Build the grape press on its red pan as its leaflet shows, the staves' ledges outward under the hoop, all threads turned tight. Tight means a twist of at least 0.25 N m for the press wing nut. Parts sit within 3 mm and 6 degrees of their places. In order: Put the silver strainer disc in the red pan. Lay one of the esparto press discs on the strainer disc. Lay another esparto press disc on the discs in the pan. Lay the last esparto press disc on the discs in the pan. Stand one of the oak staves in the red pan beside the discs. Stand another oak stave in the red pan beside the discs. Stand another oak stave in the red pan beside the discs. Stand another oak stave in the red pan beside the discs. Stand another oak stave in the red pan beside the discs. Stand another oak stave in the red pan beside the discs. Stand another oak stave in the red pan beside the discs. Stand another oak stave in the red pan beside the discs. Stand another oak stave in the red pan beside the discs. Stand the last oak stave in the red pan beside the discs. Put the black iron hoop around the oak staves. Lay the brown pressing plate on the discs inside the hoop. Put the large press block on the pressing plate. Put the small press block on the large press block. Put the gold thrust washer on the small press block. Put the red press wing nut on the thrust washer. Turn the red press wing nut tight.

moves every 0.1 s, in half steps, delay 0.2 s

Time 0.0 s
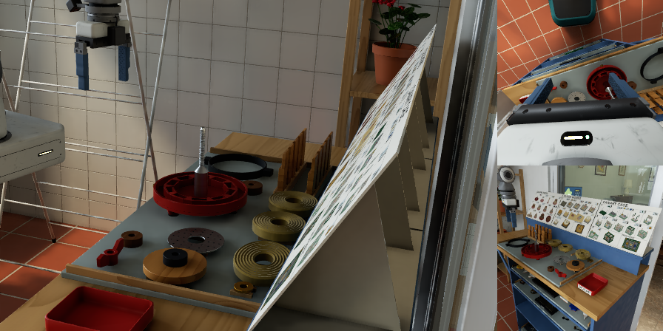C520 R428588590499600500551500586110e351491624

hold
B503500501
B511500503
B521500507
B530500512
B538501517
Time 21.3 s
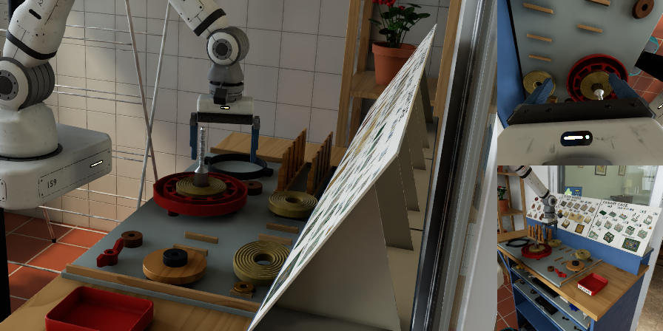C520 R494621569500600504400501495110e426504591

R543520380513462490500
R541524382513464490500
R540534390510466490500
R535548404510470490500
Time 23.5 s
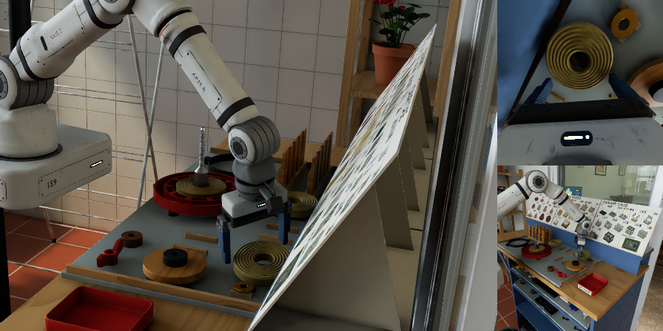C520 R510649530506598519412515455110e447534561

R504500489
hold
hold
hold
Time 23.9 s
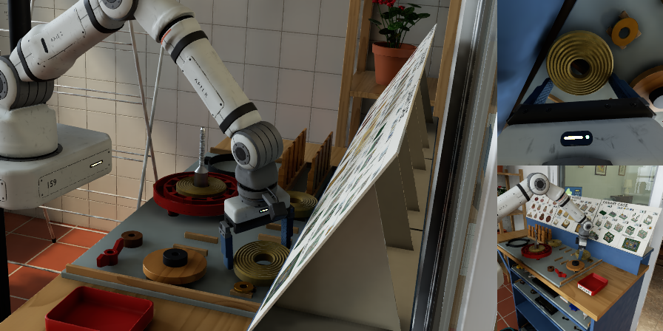C520 R511651527506598519412515455110e448537559

R500500500500500500482
hold
hold
hold
hold
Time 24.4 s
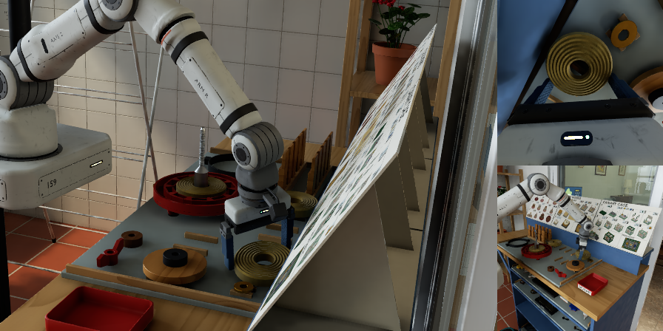C520 R511651527506598519412515455105e448537559

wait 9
R500500500500500500517
hold
hold
hold
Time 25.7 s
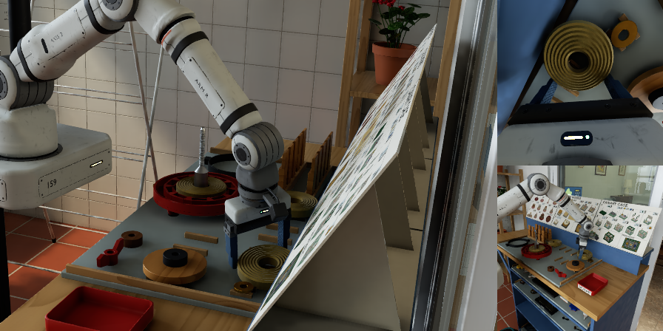C520 R511651527506598519412514455098e448537559

hold
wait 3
R500498497
R504500495
R504500492
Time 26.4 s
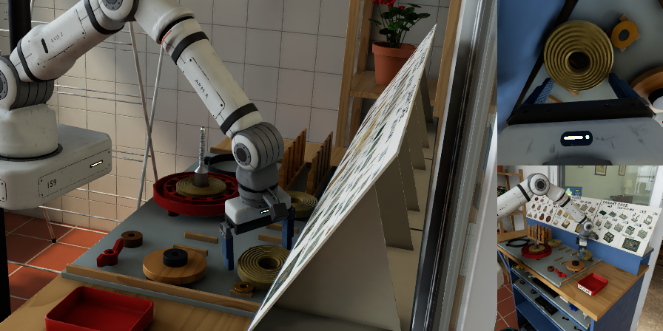C520 R511651527506598519412515455110e448537559

R504500492
R504500492
R506502491
R506502491
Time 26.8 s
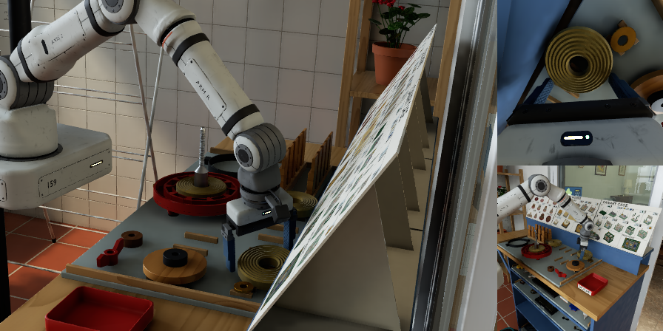C520 R512651525506598519412515455110e448538558

R506500491
R502500493
hold
hold
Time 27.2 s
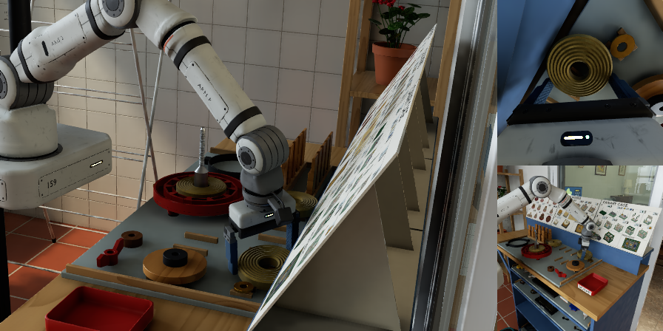C520 R513651523506598519412515455110e449540557

hold
R500500500500500500482
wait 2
R498498501
hold
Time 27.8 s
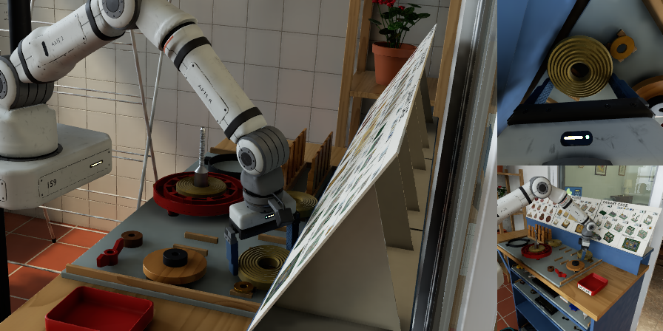C520 R513651523506598520412515455108e449540557

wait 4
R500498500
hold
hold
R494488502
R488476504
R480456507
R478440511498500501500
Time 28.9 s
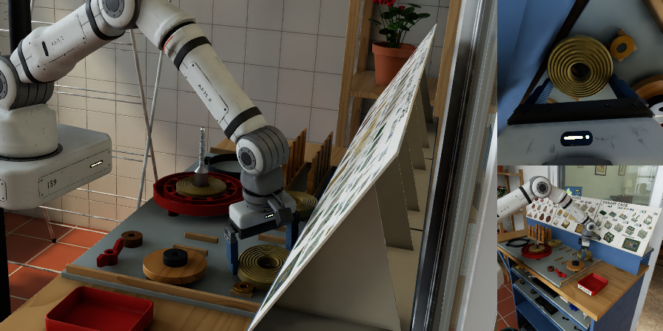C520 R513650523506598519412515455108e448538558

R479420526496500501500
R476410545494500499500
R471408567492500499500
R464414582490500500500
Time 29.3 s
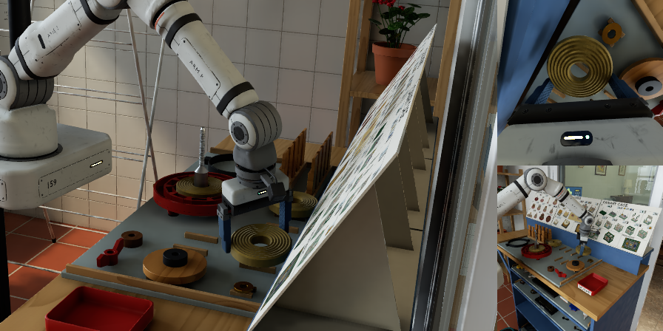C520 R509639526506598518412514455108e443530562

R461422592488500501500
R458428597487500500500
R455434599487500500500
R456434601487500500500
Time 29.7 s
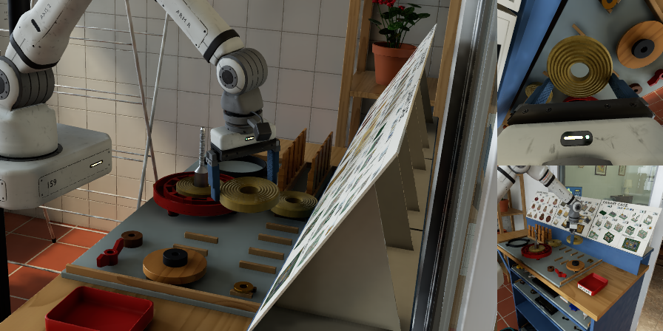C520 R501620545507599510412510454108e428508581

R456436601487500500500
R456436601487500500500
R454438602487500500500
R455440604487500500500
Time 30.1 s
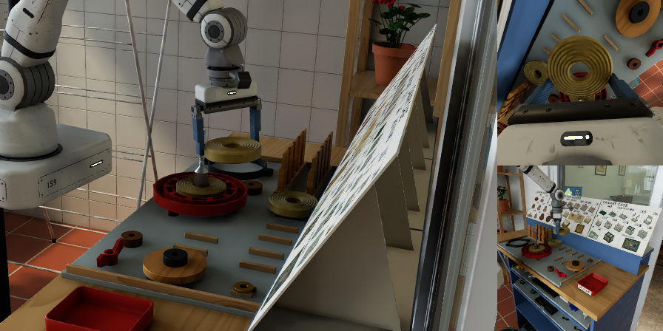C520 R492606566507600499412506453108e412497597

R457452602490500500500
R459466598490500500500
R464488585490500500500
R471510567493500500500
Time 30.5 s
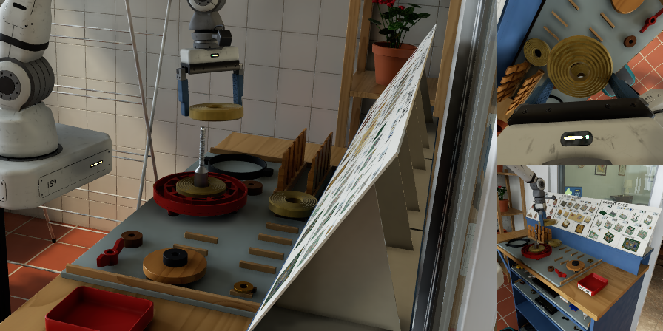C520 R484596584508599491412503452108e399493605

R482534546496500501500
R490546527
R497540512
R498526504
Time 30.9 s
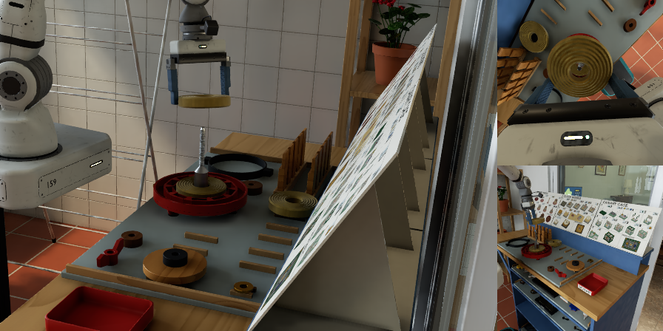C520 R477599599508599485412500452108e394492608

R497512500499500498500
hold
R500500500
hold
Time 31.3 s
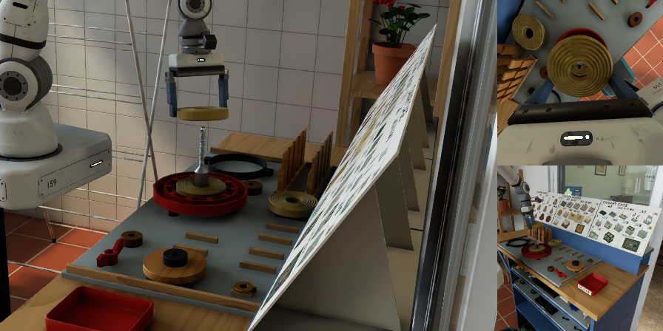C520 R477604600508598485412500452108e396492609

hold
hold
R501508502
R504522502501502502500
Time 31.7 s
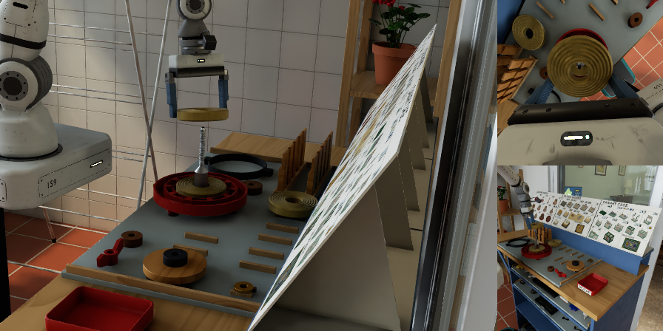C520 R477604600508598485412500452108e396492609

R504544502
R503562500
R500576500
R500580500
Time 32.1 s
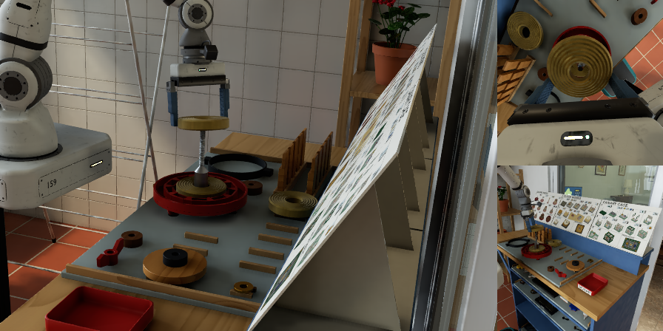C520 R478613600507599485412499453108e403494609

R500570500
R498556501
R498546501
R500544500
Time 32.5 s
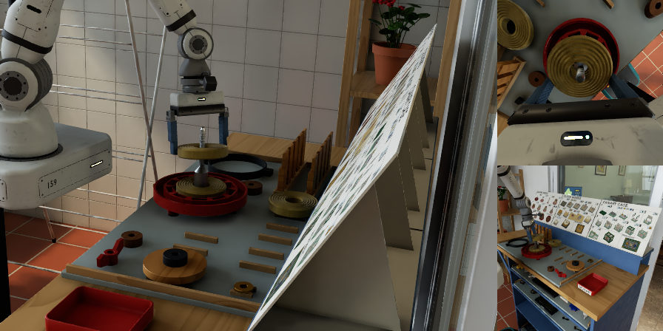C520 R478626600507599485412499453108e412497609

R500544500
R499542498
R500534500
R501526502
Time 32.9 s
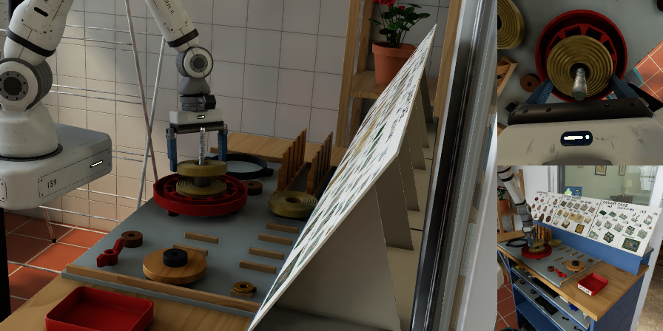C520 R477637600507599485412499453108e423501609

R500516503
R500506503500498500510
hold
hold
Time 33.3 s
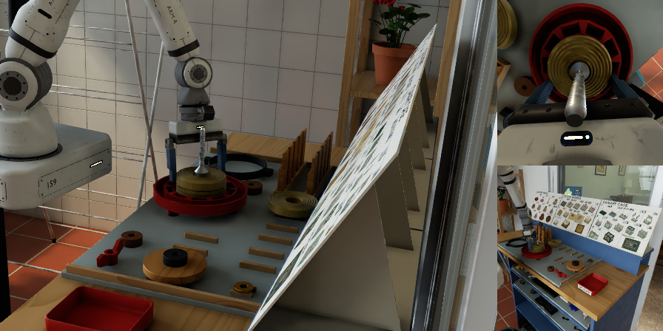C520 R477641600508599485412500453108e426502609

hold
R500500500
hold
hold
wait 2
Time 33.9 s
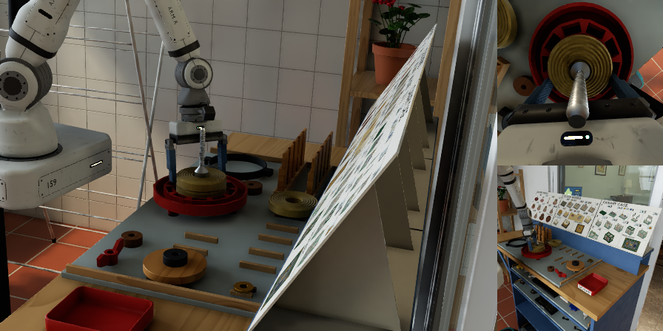C520 R478641600508599485412499453110e426503609

R500488500
R500474500
R500452500
R500430500502504499500
R506412498503514498500
R511404494503528498500
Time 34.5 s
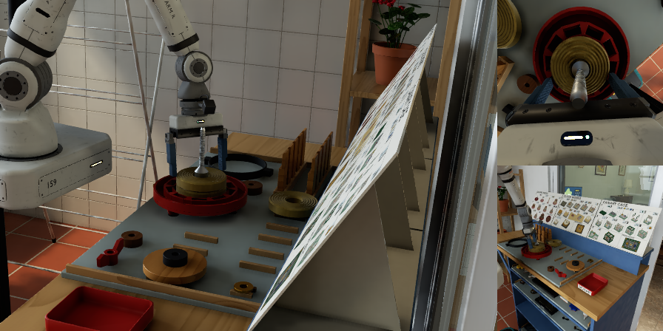C520 R478634600508599485412500453110e418499609

R524416492506550495500
R533434490508572491500
R540458487510586490500
R543476488510592490500
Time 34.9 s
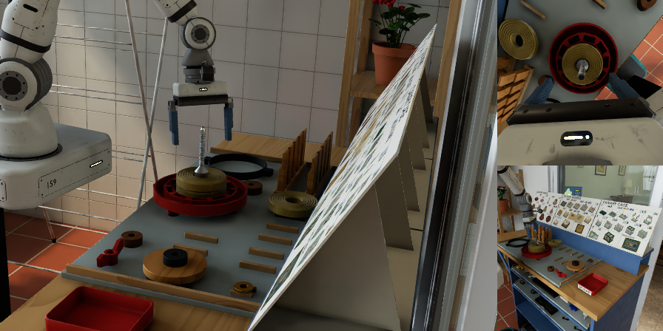C520 R480617600508599486404503472110e409495608

R545494486510594493500
R545504486510594493500
R545510486508596491500
R543514488508596491500
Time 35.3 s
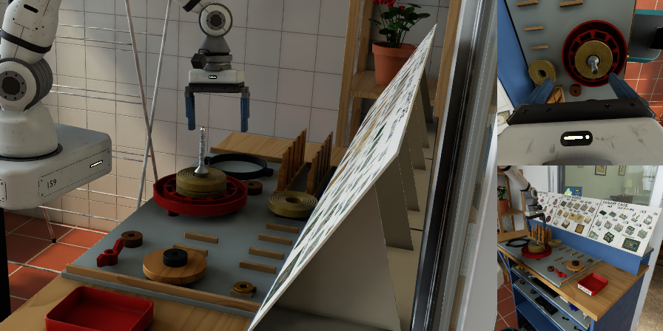C520 R490612597505599489411510544110e414497607

R543518488508594491500
R545520486508594491500
R543520488510596493500
R542520486508596494500
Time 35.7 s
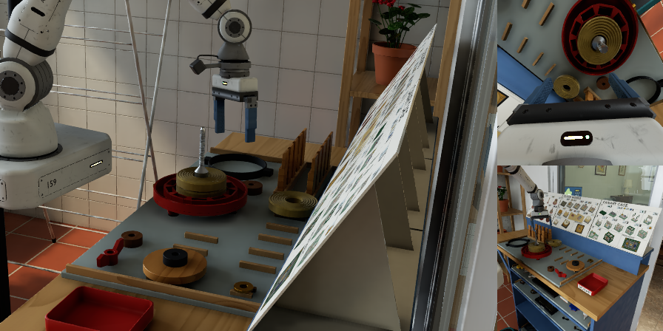C520 R498614594504599491452510587110e421500605

R544520485506596495500
R545520486506596495500
R543520488506596495500
R543520488506594495500
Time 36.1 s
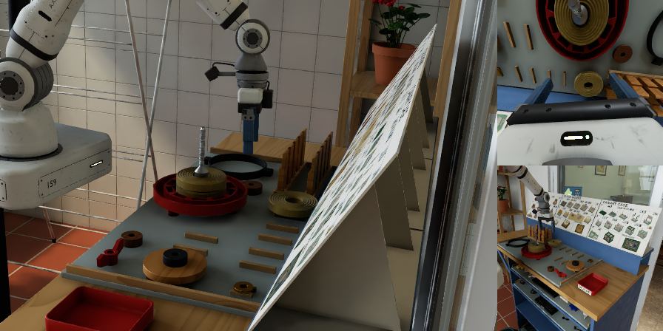C520 R509619591503600494528505596110e433507603

R543520488508594497500
R543520488506596498500
R542522486506596498500
R543526488506594498500
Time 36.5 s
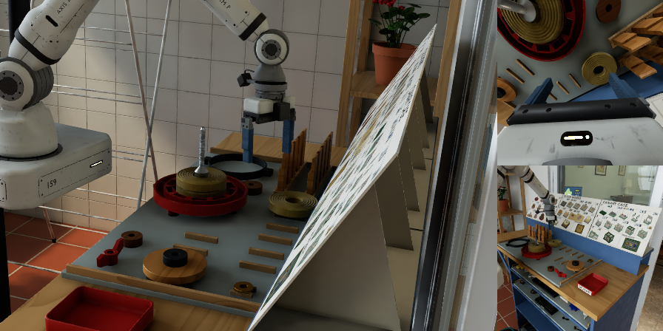C520 R518623588501600497583501556110e442513600

R540538487504590499500
R537550490503582500500
R527562492502558499500
R516564495502534499500
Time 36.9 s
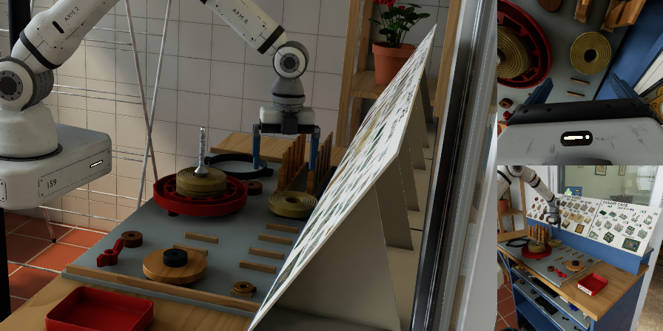C520 R526630586500600499600500493110e451522598

R506550498
R502532499500504500500
R498516501
R498504501
